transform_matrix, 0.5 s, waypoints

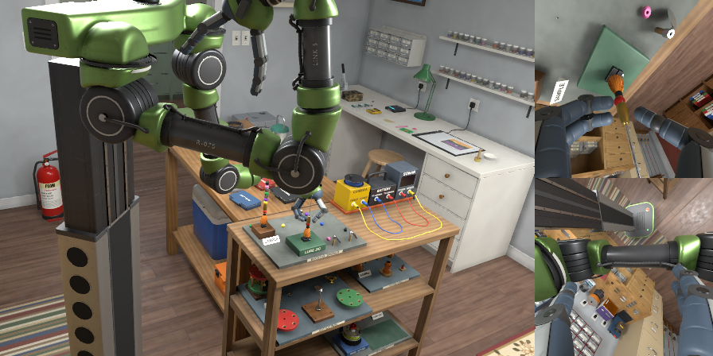R 307 -208 1679, -37 -1 -93, 93 0 -37, 126, tips 0 -75 145, 12 74 147, -12 74 147. L 445 470 988, 12 -40 -91, 92 -29 25, 25, tips 0 21 130, 12 -21 131, -12 -20 131. Base. Camera 573 -1049 1884, -17 88 -44, 97 23 8
right matrix: -0.003 0.931 -0.366 0.307 1.000 -0.003 -0.015 -0.208 -0.015 -0.366 -0.931 1.679; gripper: 0.126; thumb: 0.000 -0.075 0.145; index: 0.012 0.074 0.147; middle: -0.012 0.074 0.147
left matrix: 0.368 0.922 0.118 0.445 0.867 -0.294 -0.402 0.470 -0.336 0.250 -0.908 0.988; gripper: 0.025; thumb: 0.000 0.021 0.130; index: 0.012 -0.021 0.131; middle: -0.012 -0.020 0.131
base: 0.000 0.000 0.000

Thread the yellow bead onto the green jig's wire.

right thumb: 0.000 -0.075 0.146
left matrix: 0.368 0.922 0.118 0.450 0.867 -0.294 -0.402 0.486 -0.336 0.250 -0.908 1.009; index: 0.012 -0.020 0.131; middle: -0.012 -0.021 0.131
